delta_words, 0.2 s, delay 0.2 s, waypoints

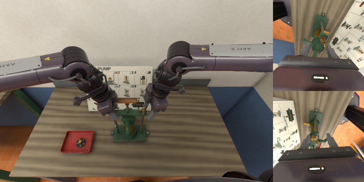R 51 501 303, -25 96 -7, 25 0 -97, 56. L -94 498 302, 25 97 5, -21 0 98, 56. Base. Head -10 50. Camera 777, 0 77 64, 100 0 0

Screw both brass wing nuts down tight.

R left 19 down 5 away 11 tipaway 0 L left 19 down 8 away 11 tipaway 0 B500500500 E502500
